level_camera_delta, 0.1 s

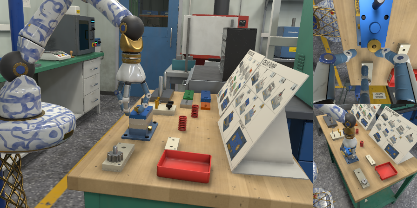R -74 257 920, 0 100 1, 77 1 -64, 46, tips 0 -30 146, 27 18 146, -28 16 146. Base. Camera 1210, 1 25 97, 100 -4 0

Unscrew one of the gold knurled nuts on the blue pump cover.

R511501521500506501501t500498501i501498500m500500500 B500500500
